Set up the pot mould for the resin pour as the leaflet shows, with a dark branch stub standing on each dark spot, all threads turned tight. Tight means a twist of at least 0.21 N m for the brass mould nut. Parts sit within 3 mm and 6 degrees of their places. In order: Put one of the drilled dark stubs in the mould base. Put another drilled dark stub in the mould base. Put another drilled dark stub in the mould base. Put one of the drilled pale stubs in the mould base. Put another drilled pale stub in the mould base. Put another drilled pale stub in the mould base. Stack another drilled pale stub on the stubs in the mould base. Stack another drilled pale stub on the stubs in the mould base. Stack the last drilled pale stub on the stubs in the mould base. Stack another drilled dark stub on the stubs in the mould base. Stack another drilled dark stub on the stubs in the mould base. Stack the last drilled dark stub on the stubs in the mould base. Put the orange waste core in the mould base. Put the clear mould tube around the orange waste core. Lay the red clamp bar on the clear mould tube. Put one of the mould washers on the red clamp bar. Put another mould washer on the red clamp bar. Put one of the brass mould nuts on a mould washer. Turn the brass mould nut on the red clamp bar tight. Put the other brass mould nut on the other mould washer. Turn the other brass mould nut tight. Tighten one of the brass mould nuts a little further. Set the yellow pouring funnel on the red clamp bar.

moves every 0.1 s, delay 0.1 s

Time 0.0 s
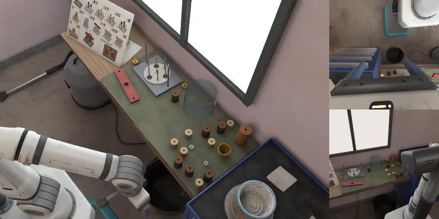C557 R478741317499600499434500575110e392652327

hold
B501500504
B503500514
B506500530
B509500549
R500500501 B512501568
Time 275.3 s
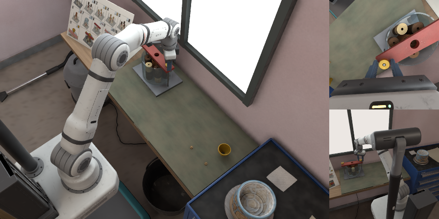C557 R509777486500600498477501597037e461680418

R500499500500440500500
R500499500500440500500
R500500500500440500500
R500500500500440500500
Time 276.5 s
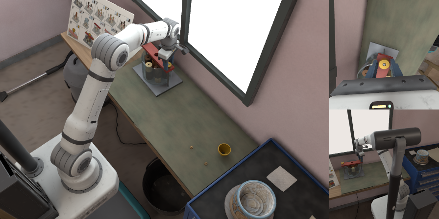C557 R509777486500600499453499412037e460680418

hold
hold
hold
R499500499500500500477
R499499499500503500500
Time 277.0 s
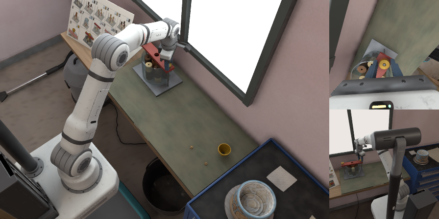C557 R509777486500600499467499405037e460680418

R500499500500517500500
R500499500500533500500
R500500500500548500500
R500500500500557500500
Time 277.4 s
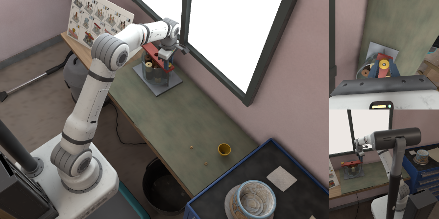C557 R509777486500600499441499419027e460680418

R500500500500562500500
R500500500500563500500
R500500500500563500500
R500500500500562500500
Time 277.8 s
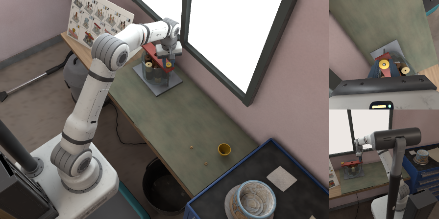C557 R509777486500600499402500479027e460680418

R500500500500562500500
R500500500500563500500
R500500500500563500500
R500500500500561500500
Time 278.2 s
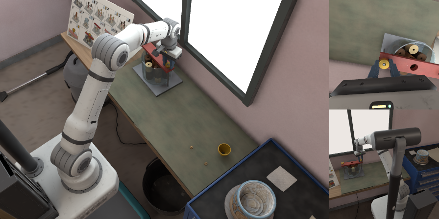C557 R509777486500600499428501569027e461680418

R500500500499555500500
R499500500499547500500
R499500500500536500500
R499500500500526500500
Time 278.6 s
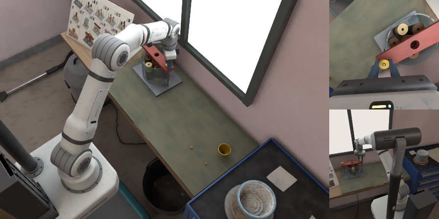C557 R509777486500600499491501600027e461680418

R499500500500520500500
R499500500500519500500
R499500500500519500500
R499500500500519500500
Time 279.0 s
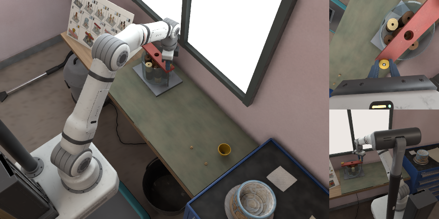C557 R509777486500600499520501598027e461680418

R499500500500518500500
R499500500500518500500
R499500500500519500500
R499500500500519500500
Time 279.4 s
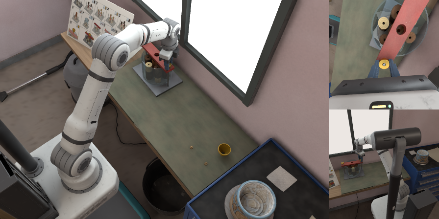C557 R509777486500600499542501591027e461680418

R499500500500519500500
R499500500500518500500
R499500500500514500500
R500500500500499500500
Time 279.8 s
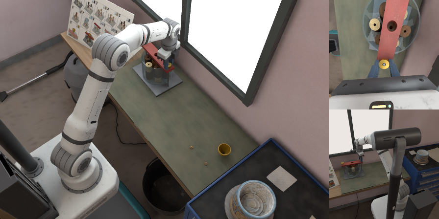C557 R509777486500600499565501576027e461680418

hold
hold
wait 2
R500500500500502500500
R500500500500505500500
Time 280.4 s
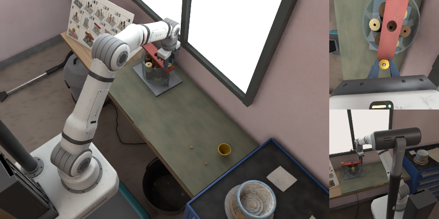C557 R509777486500600499563501577027e461680418

R500500500500506500500
hold
hold
R500500500500502500517
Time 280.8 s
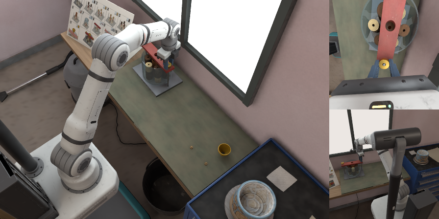C557 R509777486500600499566501575027e461680418

hold
hold
R500500500500501500500
hold
hold
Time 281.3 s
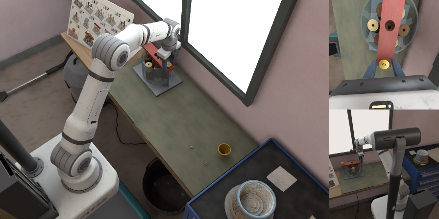C557 R509777486500600499567501574043e461680418

R500498500
R500489500
R499477502500498500500
R498464510500489500500
R495457523500478500500
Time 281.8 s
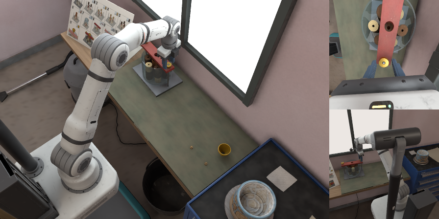C557 R509773486500600499567501575044e460679417

R489462539500467500500
R482472550500459500500
R473483555500455500500
R467492555500454500500
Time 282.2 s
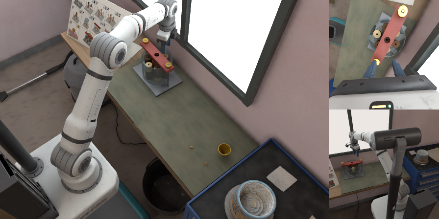C557 R506758500500600499532501595044e458683423

R461501550500454500500
R458509545500455500500
R460519534501460500500
R466528523501467500500
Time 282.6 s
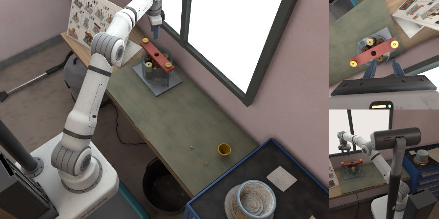C557 R491757520500600498469502595044e454695436

R479536510500479500500
R490539503500491500500
R498533500
R500522500
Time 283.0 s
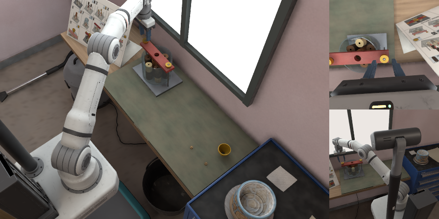C557 R482771527501600499440502580044e450700441

R500510500
hold
hold
hold
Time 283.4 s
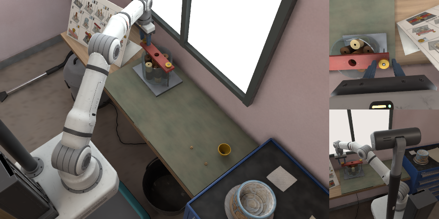C557 R482777527500600499441501580044e450701442

hold
R500500500500500500470
hold
hold
hold
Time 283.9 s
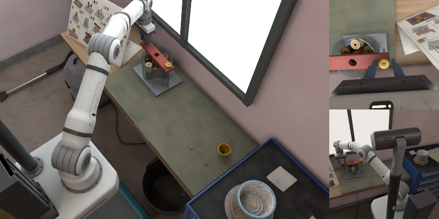C557 R482777527500600499441501580042e450701442

hold
hold
R500500500500501500500
R500500500500510500500
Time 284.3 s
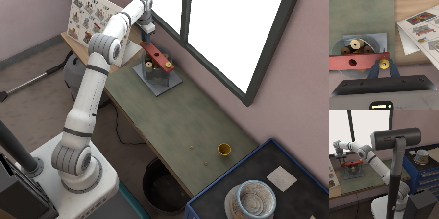C557 R482777527500600499441501581027e450701442

R500500500500519500500
R500500500500522500500
R500500500500521500500
R500500500500520500500
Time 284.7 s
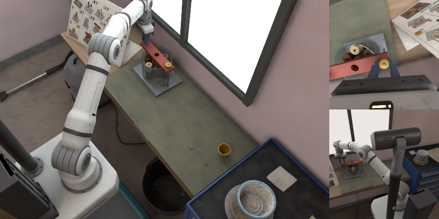C557 R482777527500600499461501592027e450701442

R500500500500519500500
R500499500500519500500
R500499500500519500500
R500499500500519500500
